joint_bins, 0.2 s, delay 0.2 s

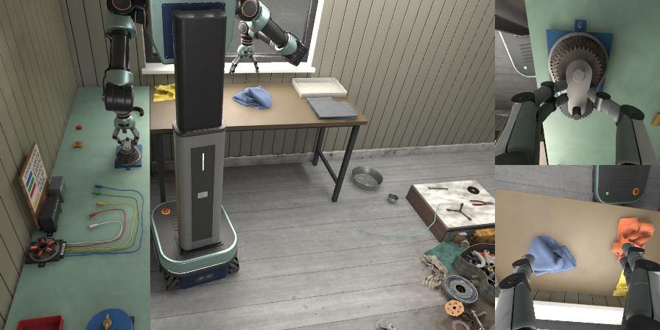R joints -13 52 122 51 -98 -65, 352 -380 271, 0 0 -100, 0 100 0, 126, tips 0 -75 146, 12 74 147, -12 74 147. L joints -50 11 118 8 -67 -94, 125 276 75, 0 0 -100, 18 98 0, 27, tips 0 23 145, 12 -22 146, -12 -21 146. Torso joints 821. Base. Camera -1403 370 1123, 72 -34 -61, -37 -93 8

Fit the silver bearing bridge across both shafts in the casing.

128 128 128 128 128 128 255 128 128 128 128 128 128 128 128 128 127 129 129 128 128 128 60 128 133 129 128 123 129 128 123 129 128 128 128 128
